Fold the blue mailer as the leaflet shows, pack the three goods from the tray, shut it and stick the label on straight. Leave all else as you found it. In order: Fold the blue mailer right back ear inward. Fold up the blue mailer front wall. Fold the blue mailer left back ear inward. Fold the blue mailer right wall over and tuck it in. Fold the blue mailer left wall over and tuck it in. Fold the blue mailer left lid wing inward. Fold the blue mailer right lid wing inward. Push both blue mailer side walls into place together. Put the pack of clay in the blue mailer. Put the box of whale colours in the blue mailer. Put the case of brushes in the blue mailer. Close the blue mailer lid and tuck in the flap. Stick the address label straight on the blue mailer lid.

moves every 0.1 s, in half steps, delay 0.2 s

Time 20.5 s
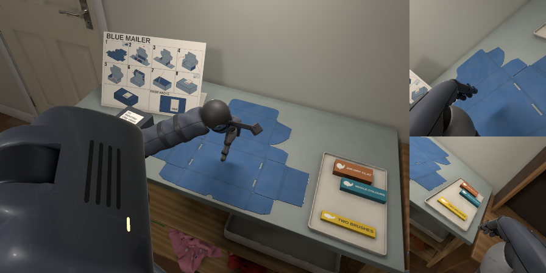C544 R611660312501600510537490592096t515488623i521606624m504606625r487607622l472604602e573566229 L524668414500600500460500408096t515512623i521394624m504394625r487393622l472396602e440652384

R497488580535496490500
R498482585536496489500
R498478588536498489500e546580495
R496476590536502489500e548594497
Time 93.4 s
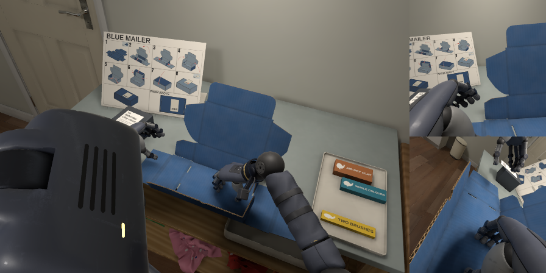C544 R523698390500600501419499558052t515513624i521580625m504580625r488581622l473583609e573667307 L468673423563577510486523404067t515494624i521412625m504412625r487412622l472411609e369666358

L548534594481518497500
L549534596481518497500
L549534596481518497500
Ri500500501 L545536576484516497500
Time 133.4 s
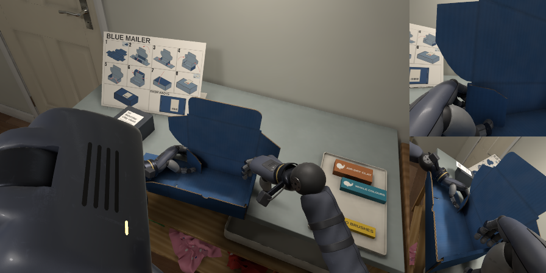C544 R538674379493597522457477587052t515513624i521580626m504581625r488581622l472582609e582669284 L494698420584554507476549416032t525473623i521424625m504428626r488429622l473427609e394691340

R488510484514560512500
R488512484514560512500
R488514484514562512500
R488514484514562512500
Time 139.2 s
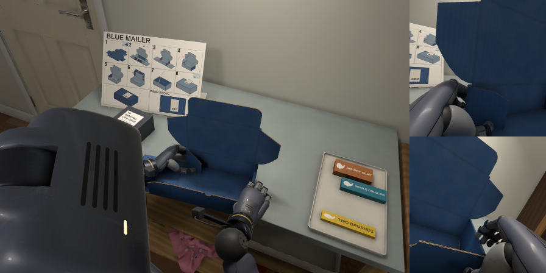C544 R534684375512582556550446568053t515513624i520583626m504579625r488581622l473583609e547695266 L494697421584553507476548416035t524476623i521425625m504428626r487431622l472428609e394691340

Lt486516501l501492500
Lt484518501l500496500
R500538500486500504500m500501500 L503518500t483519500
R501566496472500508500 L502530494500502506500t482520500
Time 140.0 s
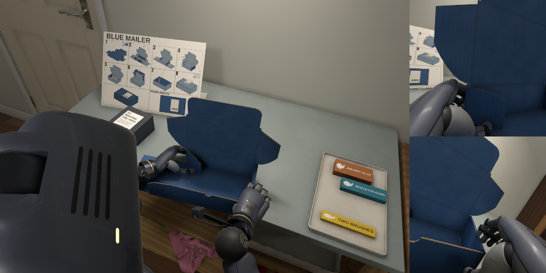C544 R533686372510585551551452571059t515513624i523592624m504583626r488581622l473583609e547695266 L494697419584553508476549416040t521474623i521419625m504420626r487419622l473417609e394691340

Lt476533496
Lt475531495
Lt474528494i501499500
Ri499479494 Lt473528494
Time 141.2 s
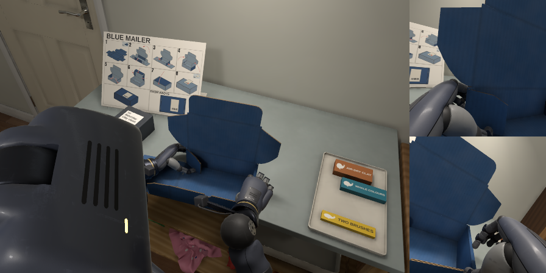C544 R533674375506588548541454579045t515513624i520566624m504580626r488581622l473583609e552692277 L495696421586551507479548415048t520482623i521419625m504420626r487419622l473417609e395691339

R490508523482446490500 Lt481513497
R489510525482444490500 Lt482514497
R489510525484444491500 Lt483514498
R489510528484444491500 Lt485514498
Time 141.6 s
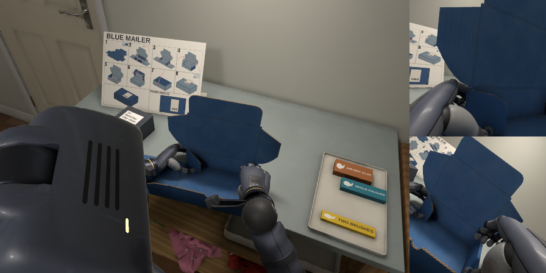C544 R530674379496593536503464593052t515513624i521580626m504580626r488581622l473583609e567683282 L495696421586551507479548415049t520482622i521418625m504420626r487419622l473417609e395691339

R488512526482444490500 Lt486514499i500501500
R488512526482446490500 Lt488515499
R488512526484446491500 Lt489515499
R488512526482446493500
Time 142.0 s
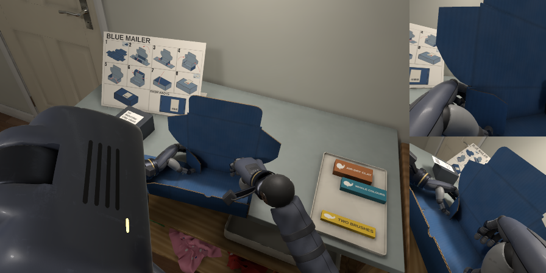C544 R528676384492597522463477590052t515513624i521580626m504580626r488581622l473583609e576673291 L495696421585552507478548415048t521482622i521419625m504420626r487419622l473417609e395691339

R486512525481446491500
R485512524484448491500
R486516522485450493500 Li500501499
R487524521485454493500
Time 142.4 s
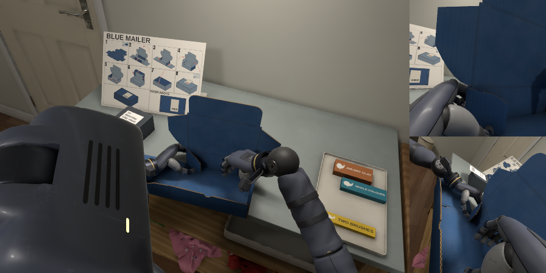C544 R525679389493600506429491570052t515513624i521580626m504580626r488581622l473583609e576665305 L495696421585552508478549416049t522483622i521419625m504420626r487419622l473417609e395691339

R489536519488460492500
R490554512491470495500 Lt488514499
R495574503
R498580499498496499500 Li500499501
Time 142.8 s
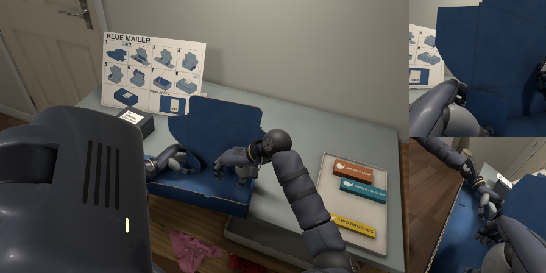C544 R522686392498600495412500547052t515513624i521580626m504580626r488581622l473583609e571662315 L495696421585552508478549416048t522483622i521421625m504420626r487419622l473417609e395691339

R500570497
R498550499 L494512500497500500500
R501542498 L483508501490496494500
R504548495m500503501 L469500505485496493500t489512499
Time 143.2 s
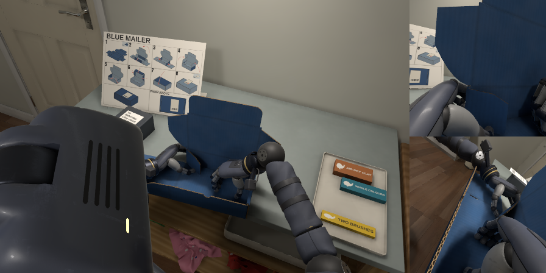C544 R522698391498600496411500545051t515513624i521579625m504578624r488581622l473583609e569666313 L495696421585552507478548415050t521484621i521420625m504420626r487419622l473417609e395691339

Rt500501501m500504502 L464490505487498494500t495511500
Ri500502500m500505502 L460478510490500496500t493507499
L456464514491500498500t498502501
Rm500506502 L453452518495498503500t501493503
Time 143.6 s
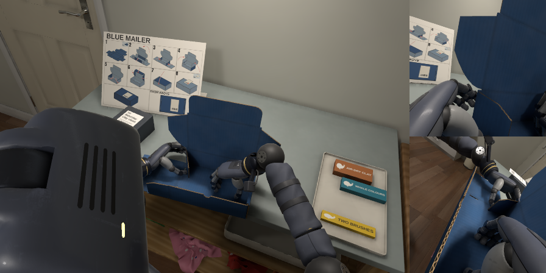C544 R521698391498600496411500545051t515512624i521579625m504577624r488581622l473583609e569666313 L487692421588548505483541411062t513496621i521420626m504420626r487419622l473417609e390690337

Rt500502501i500503501m500507503 L447450515498494511500t501491503
L448450502503490524500t501492502
R505548494496504499500m500508503 L456448483510490538500t502496501
R505548494496506499500 L468452470513496546500
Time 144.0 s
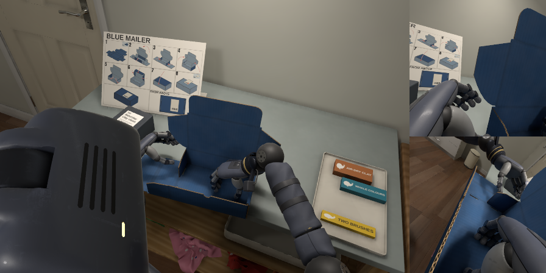C544 R521698391499600496411500545050t515513624i521579625m504577624r488581622l473583609e569666313 L475682422583555508483539409054t513489624i521420626m504420626r487419622l473417609e384688336

R507548492494508500500i499504501m499509503 L482468463518508547500t502499500
R507548492494510500500 L496484462520520544500
R507548492496512499500i499503500m499509502 L506496460521530540500
R507548492494512498500t504500501 L513502458521536537500
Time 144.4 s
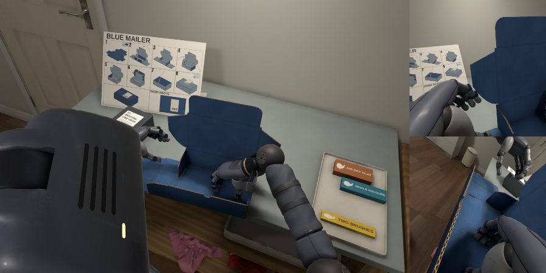C544 R522698391498600497413500549050t512514624i521580626m504579625r488581622l473583609e570667311 L469674414562578514466542416052t515487624i521420626m504420626r487419622l473417609e378684339

R508548494493510499500 L515504458520536535500
R508548494493510499500t507499501 L516504461520536535500
R507548492t508499501m499504503 L515504458518536537500
R507548492494506500500t509499501 L515504458518534537500
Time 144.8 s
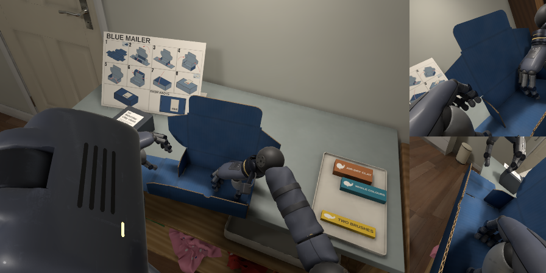C544 R522698391499600497416500555053t510515624i521582626m504584625r488581622l473583609e570667310 L471674403542590514435541436052t515487624i521420626m504420626r487419622l473417609e370675348

Rt509498500m499502503 L515504458520534535500
Rt509499500i500499500 L513504466515528529500
Rt508499500m499501503 L507504485507516514500
Ri501498500m499501503
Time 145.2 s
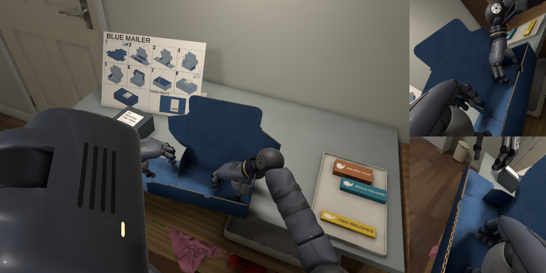C544 R522698391498600498417499556055t515513624i520582626m504584625r488581622l473583609e571668309 L472675394522595520413529459052t515487624i521420626m504420626r487419622l473417609e370669356

Rm499500503
hold
Rt504500501m499499503
Rt503501501
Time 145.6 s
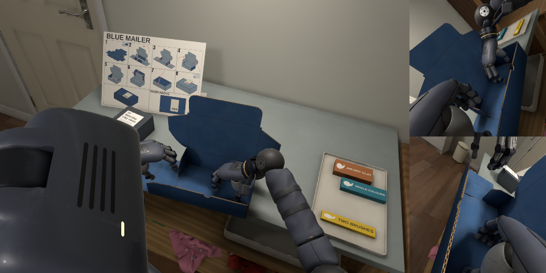C544 R522698391498600499417499556054t517512624i521581626m504583625r488581622l473583609e571668309 L472675393522596520412528462052t515487624i521420626m504420626r487419622l473417609e370668357

Rm499498503 L505502507499500502500
hold
Rt502501501
hold
Rt501502500m499498502
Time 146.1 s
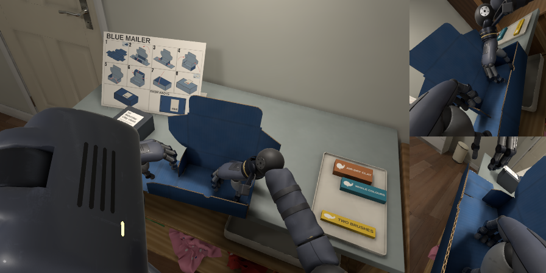C544 R521698391498600498417499556054t517512625i521580626m504582626r488581622l473583609e571668309 L472675393522596520412528462052t515487624i521420626m504420626r487419622l473417609e371668357

R509550492m499497502 L503506505
L502520501498494499500
Rt501503500m500497502 L498536496497486497500e497526463
Rm500496502 L497544492497484497500
Rt500503501 L497544495500484497500
L503530515501490493500
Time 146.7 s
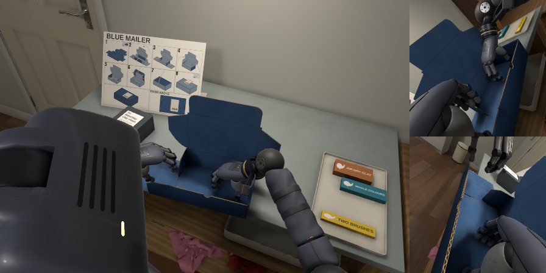C544 R521698391497600499417499556054t517512624i521580626m504582626r488581622l473583609e570668309 L472679392522596520415529456052t515487624i521420626m504420626r487419622l473417609e370672351

Rt499504501 L510510540503498487500
Rt499504500m500495501 L522502554503504484500
L532500554503504484500
Rm500494501 L546500548502504489500
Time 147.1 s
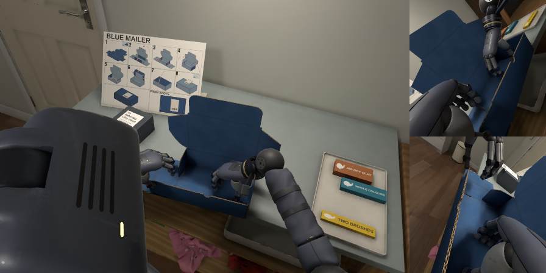C544 R521698391498600498417499556054t516512625i521580626m504582626r488581622l473583609e570668309 L472684396528593523420535452053t516487624i521420626m504420626r487419622l473417609e370674348

L556502536498506493500
Rt498505500 L564504521493504499500t498498500
Rm500493501 L567506508486500507500
L565508495477496514500
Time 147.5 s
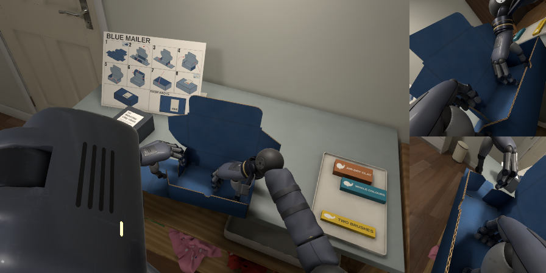C544 R521698391498600498417499556054t516512625i521580626m504582625r488581622l473583609e570668309 L482683404535591521421541455054t516488624i521420626m504420626r487419622l473417609e380677354

L559510487472492520500t500497500
Rm501492501 L545510481472490520500
Rt498506500 L535510478476490519500t501497500
Rt497506499 L523510480482492511500t502498500
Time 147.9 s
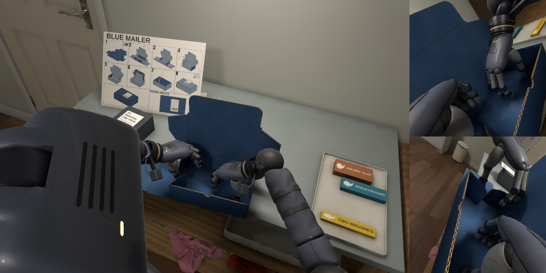C544 R521698391498600498417499556054t516512625i521580626m504582625r488581622l473583609e570668309 L494684401524597507419524446053t513487624i521420626m504420626r487419622l473417609e397679362

L513506485489496504500
Rt497507499m500491501 L507506492494498500500t503499500
Rt496507500 L503506503
Rt496508500 L494502519510504495500t502500500
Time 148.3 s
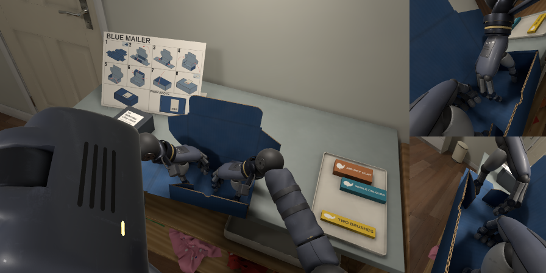C544 R521698391498600499418499557055t516512624i521580626m504582625r488581622l473583609e570668309 L497685396518598497421513441051t514485624i521420626m504420626r487419622l473417609e402680363

Rm500490501 L484498534522508487500t502501500
Rt496508500 L466496539531510477500
L450494536536510470500
Rt496509500 L432496523535506469500t499502500
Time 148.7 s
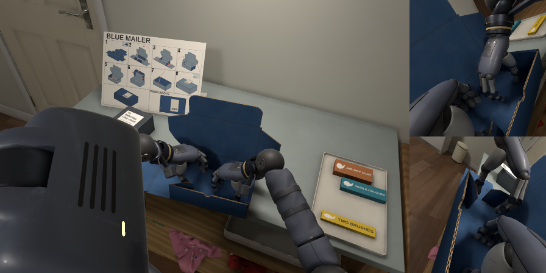C544 R521698391497600498418499557054t516512624i521580626m504582625r488581622l473583609e570668309 L495684400525597506420524445051t516485624i521420626m504420626r487419622l473417609e393680360

Rm501489501 L426498510528502474500
Rt496509500m501489500 L451500502517500486500
L483502504507500495500
Rt496510499m501489500
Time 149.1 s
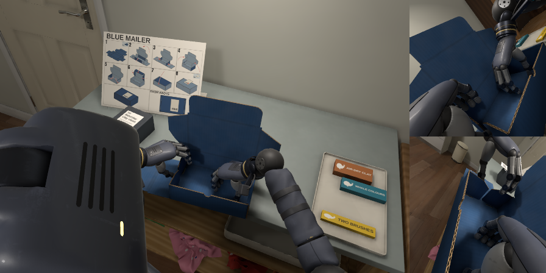C544 R521698391498600498418499557054t516512625i521580626m503582625r488581622l473583609e570668309 L481682403544586526425551457052t516487624i521420626m504420626r487419622l473417609e372676348

hold
Rt495510499m501489500
hold
Rm501488500
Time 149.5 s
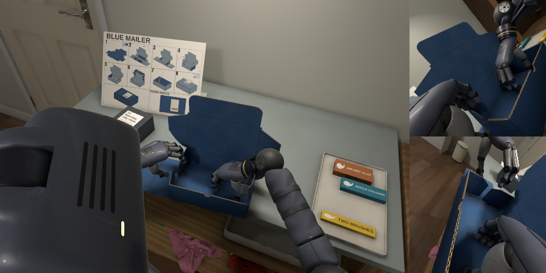C544 R521698391498600498418499557054t516512624i521580626m504581625r488581622l473583609e570668309 L480682403545585528426553458052t515487624i521420626m504420626r487419622l473417609e372676347

hold
Rt495511499
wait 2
Rt495511499 L469494502496476502500t500507500i500493500m500492500r500492500l500493500
L436484500495450503500t500516500i500484500m500484500r500484500l500489498
Rt494511499i499499500m500491501 L420486497493440505500t500517500i500483500m500483500r500483500l500488497
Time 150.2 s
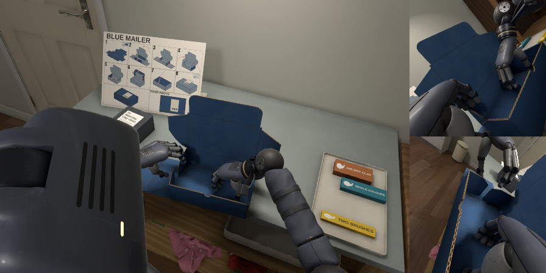C544 R521698391498600498418500557052t516513624i521581626m505579625r488581622l473583609e570668309 L477681403542586530429552453055t515488624i521418626m504418626r487418622l473415609e372677345

Rm500492501 L419496501493438505500l500491496
L419514501493438505500l499493497
Rm500493501 L421530500495438503500
Rt495512499 L426542500503440500500
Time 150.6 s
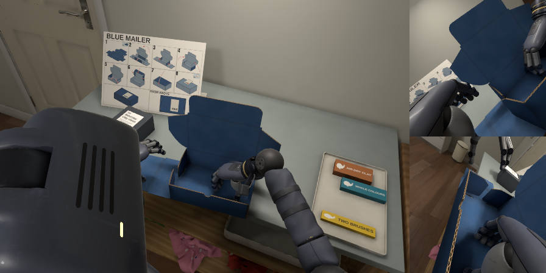C544 R521698390498600498418499557052t515513624i521580626m504579625r488581622l473583609e570668309 L459680402525588541455548424088t515505624i521402626m504402626r487401622l473403606e376686326

Ri500499499 L436552500513446498500
Rm500494501 L459564499528460495500
L481570497542474494500
Ri500501500m500495501 L500558500541486499500e589496376
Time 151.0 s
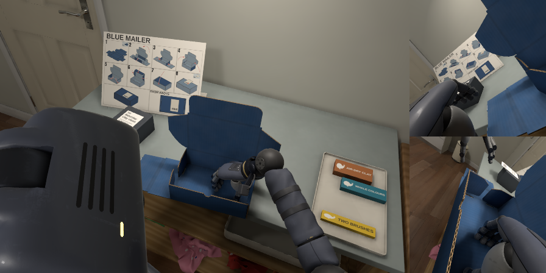C544 R521698390498600498418499557051t515513624i520579625m504579625r488581622l473583609e571668309 L444689402510582556488557418089t515505624i521401626m504401626r487401622l472402605e386691299

Rt495512499 L511538512530492499500e572500438
L517520536518496500500e533510505
L519510551508500499500e495516551
L514506544e483514554
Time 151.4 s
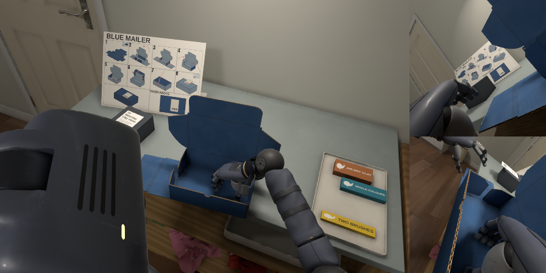C544 R522698390498600498418500557051t515514624i521580625m504580625r488581622l473583609e571668309 L445697404506567574495574433089t515505624i521401626m504401626r487401622l472402605e400692284

Rm500495502 L507504522500500500500e491506526
Rt495511499 Le498502506
L505504507
Lt500498501
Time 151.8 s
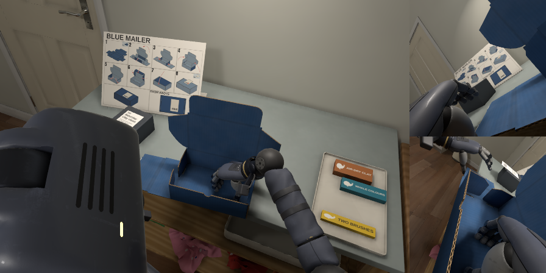C544 R522698390498600498418500557051t515514624i521580625m504580625r488581622l473583609e571668309 L446697409507565575495576435090t515506624i521401626m504401626r487401622l472402605e398694291

Rt495510499 L503482508500504497500e469496521
Rm500496502 L502448507498510493500t500497501e438490541
L505428512495516488500e420486565
Rm501496502 L512424516488522484500t500495501
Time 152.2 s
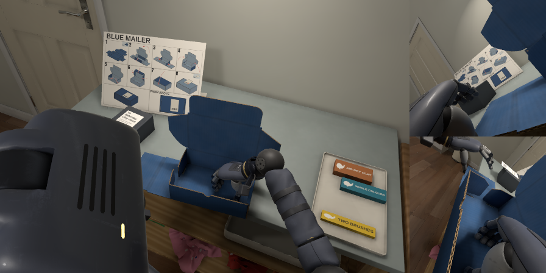C544 R522698390498600498418499557051t515514624i521580625m504580625r488581622l473583609e571668309 L446691409511565575495576435091t515507624i521401626m504401626r487401622l472402605e392693295

L528422516482524481500
L542422513477524480500
Rt495509499 L557432502476524482500t500496501
Rm500497502 L570446492475522483500e505490597
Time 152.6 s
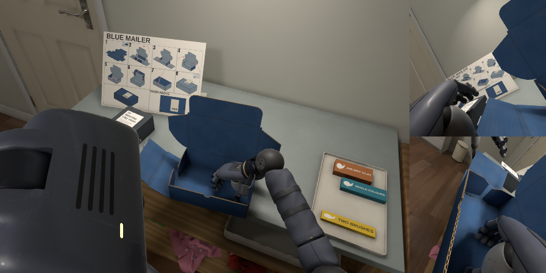C544 R522698390498600498418500557051t515514624i521580625m504580625r488581622l473583609e571668309 L452675410532570564493569428089t515505624i521401626m504401626r487401622l472402605e377688315

L580468484475516489500t501498500e538506581
L581490480479510497500e565518559
L575510480482508503500t501500500e565520538
L566526485485510505500t502502500e550514525
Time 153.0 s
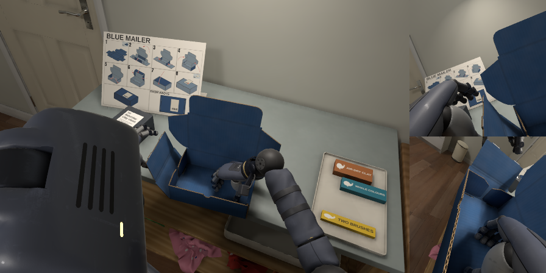C544 R522698390498600498418500557051t515514624i521580625m504580625r488581622l473583609e571668309 L469667405544577545488555417085t514501625i521401626m504401626r487401622l472402605e384689332

Rm500498502 L551540494486518507500t502503500e511498520
L536550502486530507500t502503499e471480525
L523544504497540503500t502503499
L517530502513544498500t502503499
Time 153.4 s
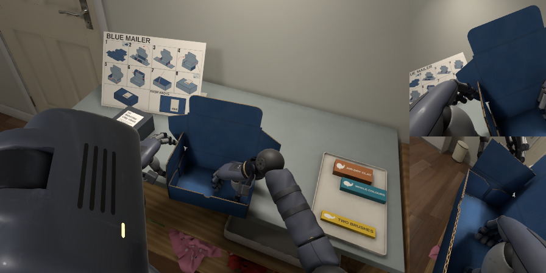C544 R522698390498600498418499557051t515514624i521580625m504580625r488581622l473583609e571668309 L478674402546583532475547415087t515503625i521401626m504401626r487401622l472402605e387689338

Rt495508500 L515520497516542500500t500502500
L518516497512540505500t499500500i501502500
L521514503505536512500
Rm501499502 L523512507499532520500i502503500
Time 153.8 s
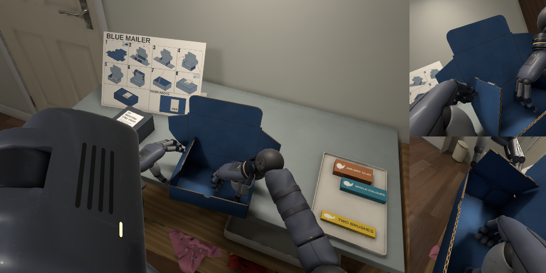C544 R522698390498600498418500557051t515514625i521580625m504580625r488581622l473583609e571668309 L481678400554581525450554432090t516506624i519400625m504401626r487401622l472402605e373679343

Rm501499503 L523512507499526528500
Rt495508499 L522514506501522535500i503502501
L522516506501514538500
Rm500500503 L520518507500506540500i502502501
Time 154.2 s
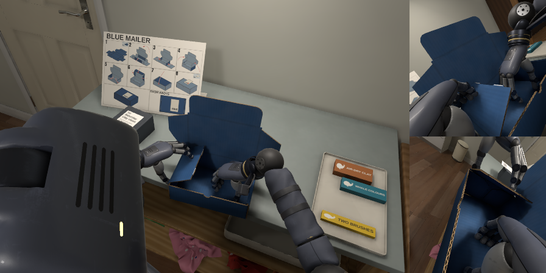C544 R522698390498600498418500557051t515514625i521580625m504580625r488581622l473583609e571668309 L485680400541590516429543444089t515505624i521402625m504401626r487401622l472402605e373669358

Rt495507499 L519518509498502538500
L515518510498500536500
L509514511499500523500i499499500m499500500
hold
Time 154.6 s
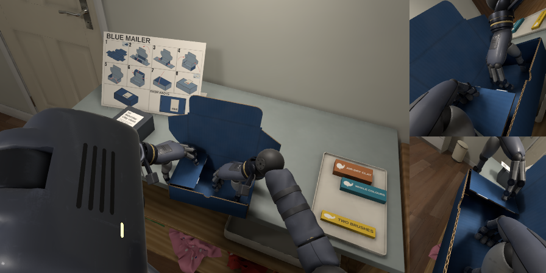C544 R522698390498600498418499557051t515514624i521580625m504580625r488581622l473583609e571668309 L487683400516597515418522446088t515505624i523403626m504401625r487401622l472402605e384668368

Rm500500503 L503506508497500503500
Li499499500
Rt495506499
Lt500498500i500501500m500502500l500502501
